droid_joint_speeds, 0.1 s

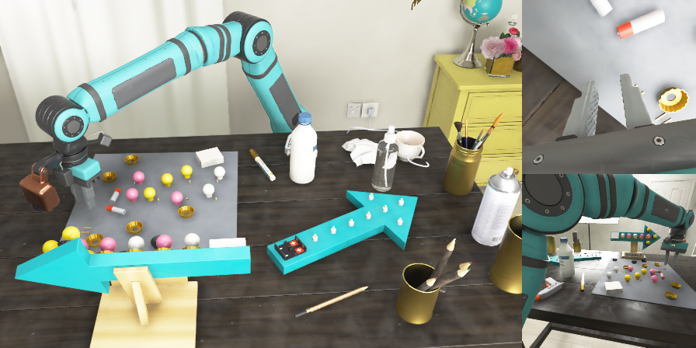R joints 24 22 74 0 84 -14, 812 -334 58, 0 1 -100, 18 98 0, 25. Camera 1551 369 834, -75 -27 -60, -33 94 0

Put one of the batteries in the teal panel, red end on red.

[-0.04, -0.10, 0.13, -0.07, -0.06, -0.12, 0.45]
